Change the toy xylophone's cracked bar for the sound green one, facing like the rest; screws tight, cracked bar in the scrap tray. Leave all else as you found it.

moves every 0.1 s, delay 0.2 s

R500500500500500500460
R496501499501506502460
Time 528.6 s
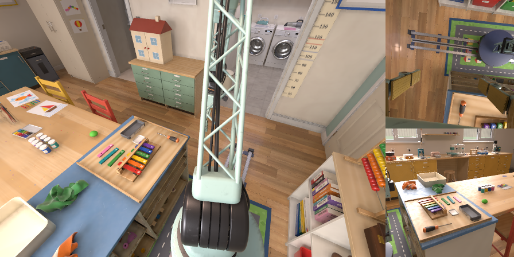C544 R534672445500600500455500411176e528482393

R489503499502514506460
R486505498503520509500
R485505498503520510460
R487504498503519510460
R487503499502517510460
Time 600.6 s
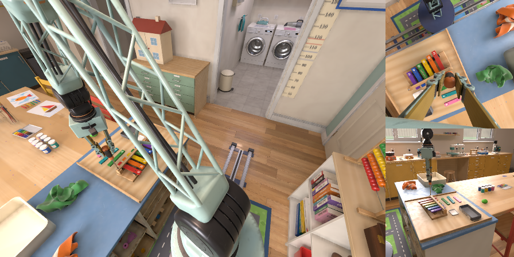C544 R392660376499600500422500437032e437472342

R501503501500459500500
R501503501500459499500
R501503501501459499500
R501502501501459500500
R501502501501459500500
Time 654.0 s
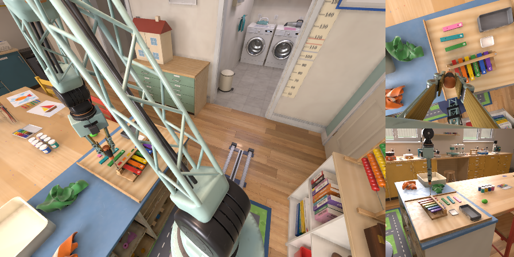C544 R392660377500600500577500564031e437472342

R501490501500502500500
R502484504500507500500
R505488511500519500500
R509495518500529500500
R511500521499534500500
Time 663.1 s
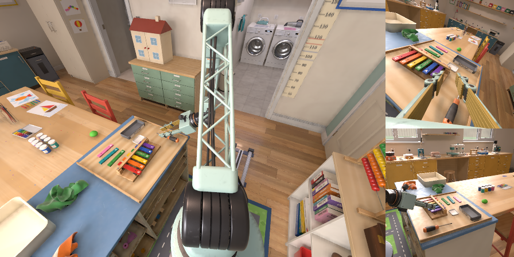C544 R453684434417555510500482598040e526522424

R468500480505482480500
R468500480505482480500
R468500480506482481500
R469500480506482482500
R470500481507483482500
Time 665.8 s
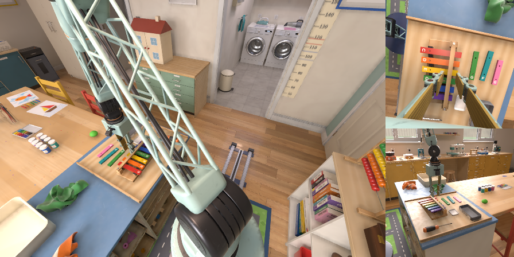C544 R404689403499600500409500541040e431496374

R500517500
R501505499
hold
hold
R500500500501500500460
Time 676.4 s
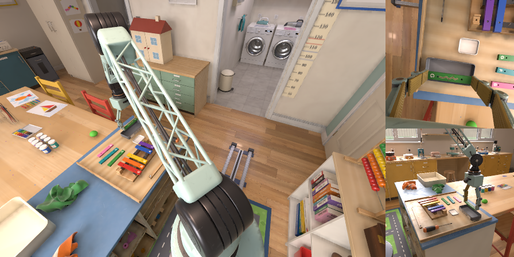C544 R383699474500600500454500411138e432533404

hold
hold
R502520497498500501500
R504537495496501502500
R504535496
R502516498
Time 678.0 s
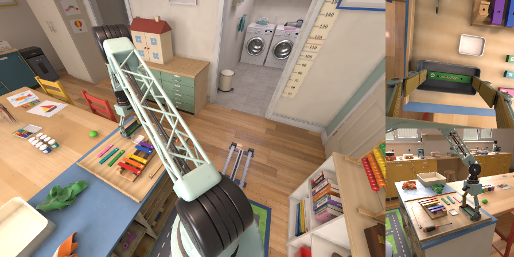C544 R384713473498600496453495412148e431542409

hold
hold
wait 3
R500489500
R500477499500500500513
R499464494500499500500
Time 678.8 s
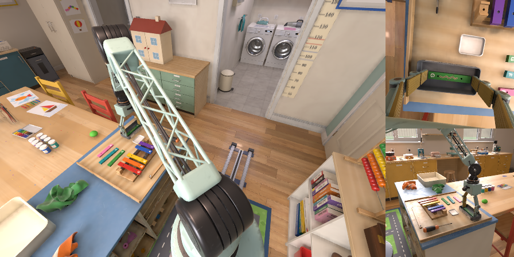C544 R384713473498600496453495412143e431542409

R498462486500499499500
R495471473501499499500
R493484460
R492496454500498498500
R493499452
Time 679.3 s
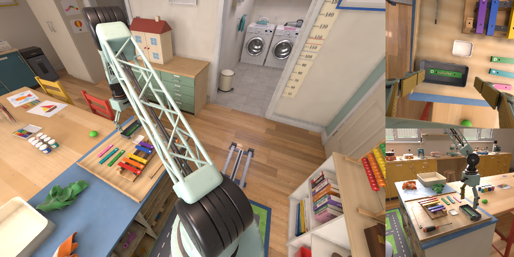C544 R383696464497600498454497411156e431524398

R493501452499499499500
R492501452499499499500
R492501452499499499500
R492501452499499499500
R492501453499498499500
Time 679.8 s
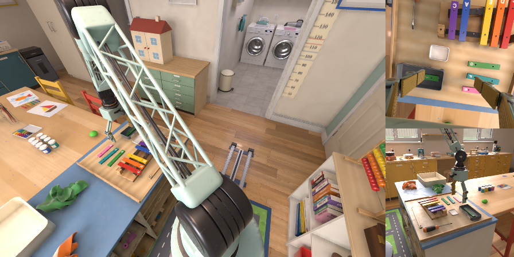C544 R379696438499600500456499410156e424514385

R492500453
R493501452499499499500
R493503454
R495509468499499500500
R497514484
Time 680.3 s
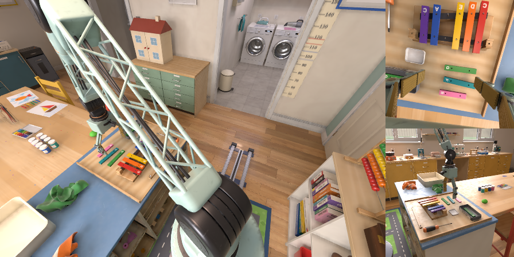C544 R374696412500600501458501409156e416508371

R499512494
R500507499
hold
hold
hold
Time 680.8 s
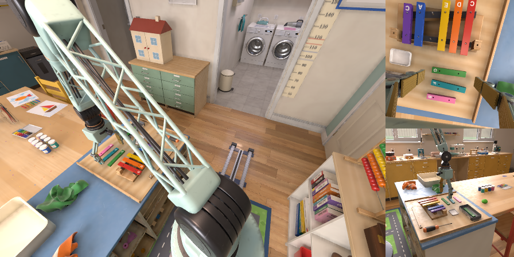C544 R373701405500600500459500409156e413511371

hold
hold
R501515500
R502529500
R502533501500501500500
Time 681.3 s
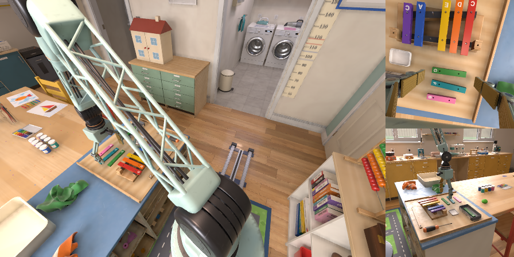C544 R373703406500600500459500409156e412512372

R502524500
R501516500
R500511501
R500505500
hold
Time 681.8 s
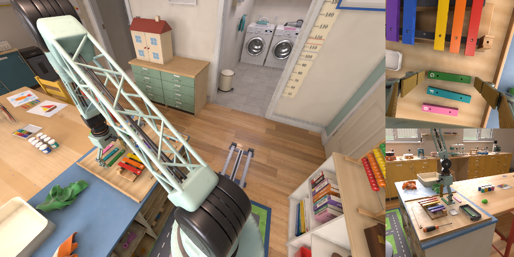C544 R374715406500600500458500409156e409522376

hold
R500499500500500500466
hold
hold
hold
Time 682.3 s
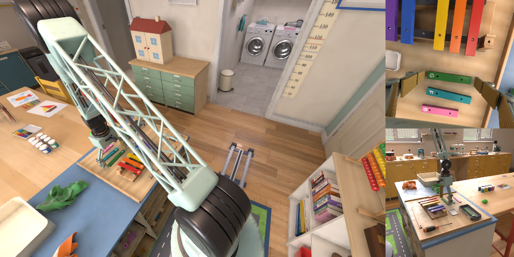C544 R374716405500600500458500409156e409522376

hold
hold
hold
hold
R500494500
R500486500
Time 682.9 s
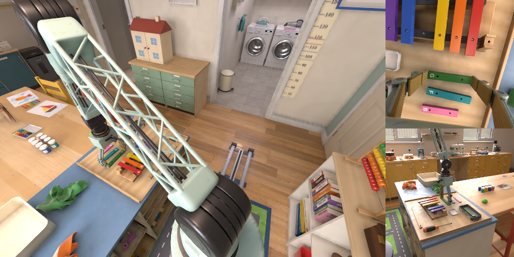C544 R374716405500600500458500409138e409522376

R501471500
R502460500500502500500
R510461500499510499500
R519472501499520499500
R527487502499528499500
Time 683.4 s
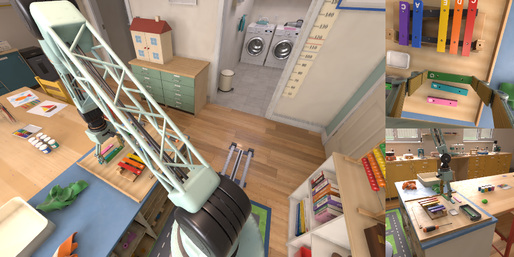C544 R375702406499600501455500411138e413513372

R531496502499532499500
R532500502499533499500
R532500502499532499500
R532500501500532499500
R531500501500533499500
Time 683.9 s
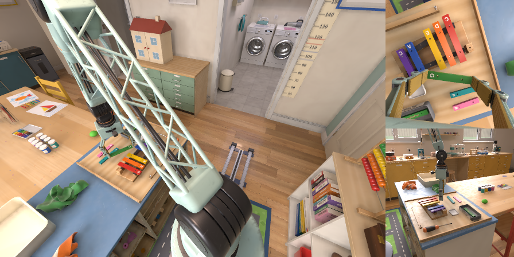C544 R392697407499600500411499454138e425503375

R532500502500533499500
R532499502500533499500
R532500501499533499500
R530501501499531499500
R522506502500523499500
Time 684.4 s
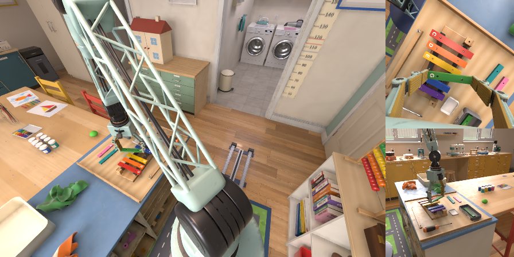C544 R410696407499600500401499517138e434499380

R514511501500514498500
R506510500500507498500
R502506500
hold
hold
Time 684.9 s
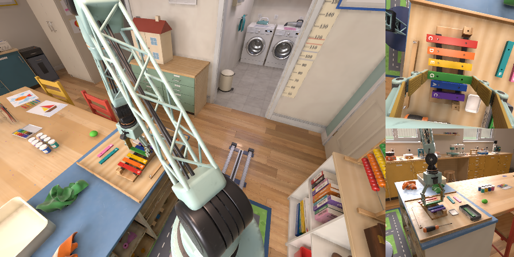C544 R417700408500600500409500541138e436502384

hold
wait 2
R500503500
R499505501
R499506501
R500506500
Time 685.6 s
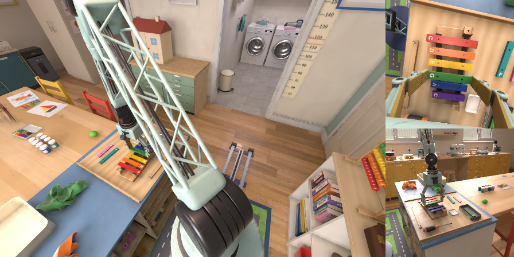C544 R417701408500600500409500541138e435503384

R500505500
R500504500
R501504500
R500504500
R500504500
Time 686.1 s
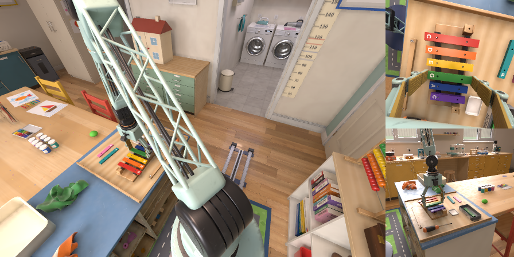C544 R416704408500600500409500541138e434505386

R500503500
R500504500
R500504500
hold
hold
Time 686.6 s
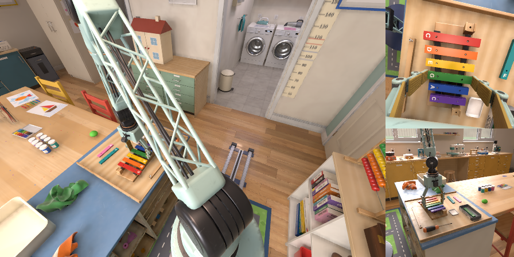C544 R417706408500600500409500541138e434507386

hold
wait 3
R500500500500500500514
hold
hold
hold
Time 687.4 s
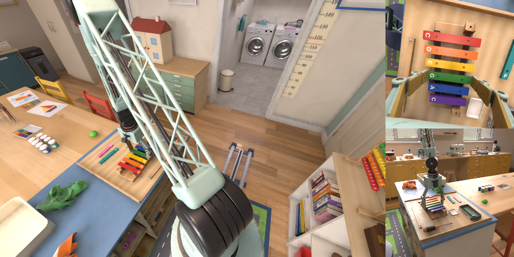C544 R417707408500600500409500541139e433507387

hold
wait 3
R500489500
R501477499500500500460
R509468496500501500460
R519469494500502500460
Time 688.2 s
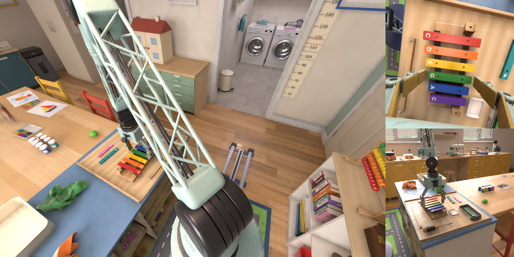C544 R417703408500600500409500541152e435503384

R532479490499503500460
R542491487499503500460
R546500486499503499460
R547501484499503499460
R546501484499502499460
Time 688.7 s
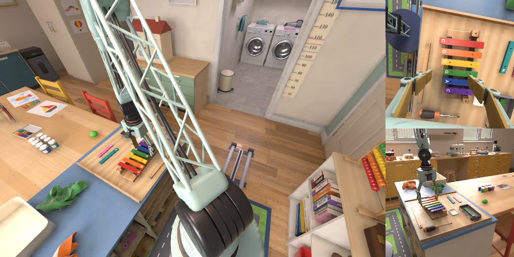C544 R432692403499600501411499545103e448492382

R544502485499502499460
R531508489499502499472
R517514493
R507513497
R503507499
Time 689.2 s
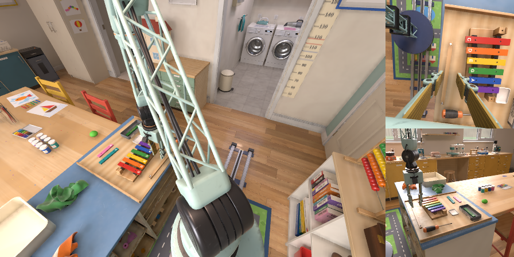C544 R453694396499600501412499548039e457493389

R500502500
hold
hold
hold
hold
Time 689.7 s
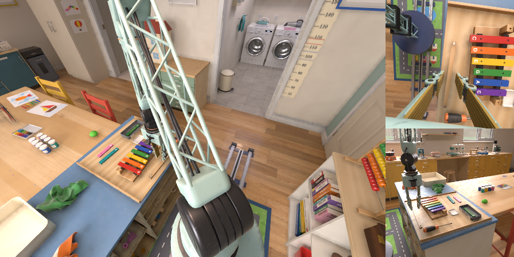C544 R454697396500600500412500548039e457495391

R499515499500501500497
R499530499
R499534500
R500527499
R500518499
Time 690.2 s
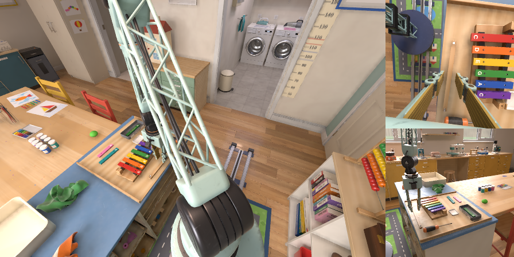C544 R454706395500600500413500549036e453505397

R499511500
R500504500
hold
hold
R500499500500500500464
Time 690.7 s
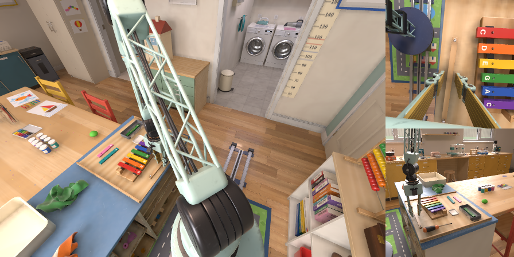C544 R454713395500600500413500549036e451510401

R500500500
hold
hold
hold
hold
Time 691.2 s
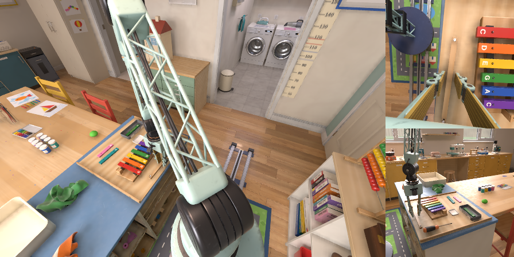C544 R454713395500600500413500549020e450510401

hold
hold
R500495500
R500487500
R500473500
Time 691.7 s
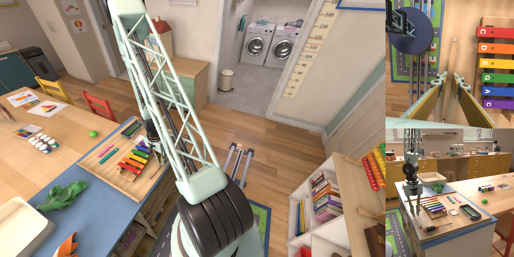C544 R454713395500600500413500549017e451510400

R499463500
R492461500500499500500
R482467502
R467481504499498499500
R457494506
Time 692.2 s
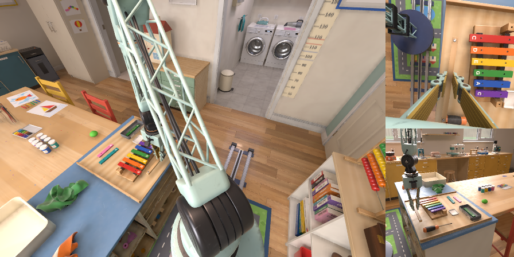C544 R451696396499600501412499548017e455492387

R451501508500497500500
R452501508500497501500
R452500506500497502500
R450501506
R451500506501498502500
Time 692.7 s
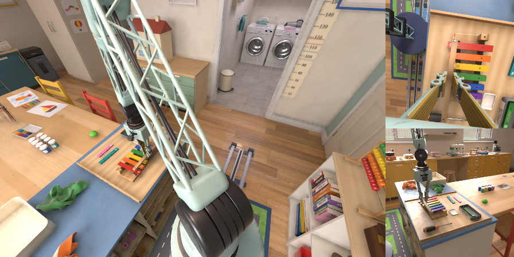C544 R428693399501600499411501545017e441494379

R454500507501497502500
R465505505
R479509503500499502500
R491509501
R498505500
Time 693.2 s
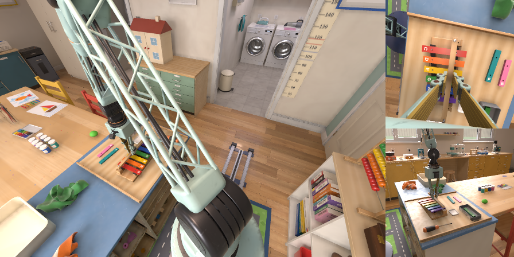C544 R406694402502600500409502541017e431497375

R500503500
hold
hold
hold
hold
